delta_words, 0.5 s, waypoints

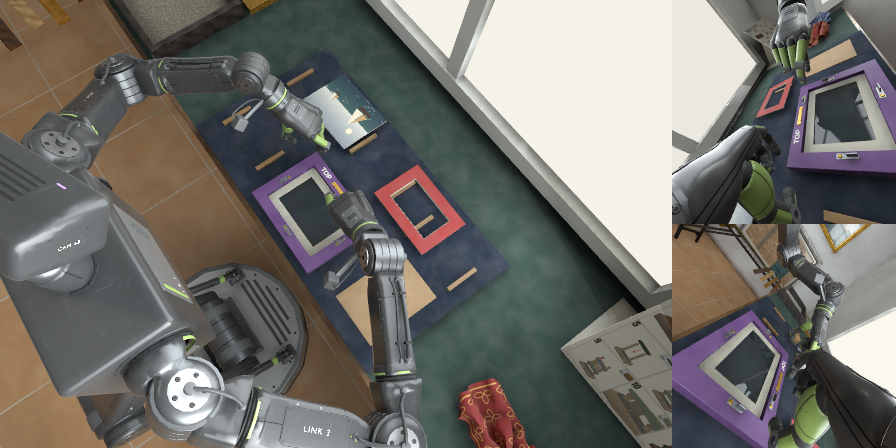R 17 954 326, 9 95 31, -60 -20 78, 39, tips 15 10 114, 15 84 115, 6 44 74, -10 40 66, -21 39 60. L -76 982 508, 6 100 -7, -92 8 39, 30, tips 16 -16 107, 16 -78 108, 6 -44 74, -10 -40 66, -21 -39 59. Base. Camera 1042, -1 95 31, 100 1 0

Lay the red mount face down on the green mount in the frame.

R right 0 open 1t500500501i500500500m500500500r500500500l500500500 L right 119 up 11 near 33 tipnear 4 ccw 32 tipleft 3 open 1t499500499i500501500m500500499r500500499l501500499 B500500500
